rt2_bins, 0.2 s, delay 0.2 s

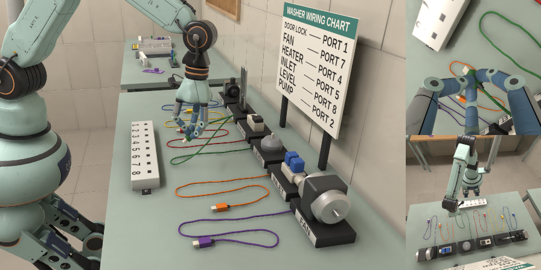R 442 -230 138, -13 -5 -99, 99 8 -13, 7, tips 0 -6 142, 14 4 145, -14 4 145. Base. Camera 329 -1041 536, 16 88 -45, 98 -18 0

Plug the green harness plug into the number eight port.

0 107 124 126 132 91 125 255 128 128 129 127 128 128 129 128 128 128 128 128
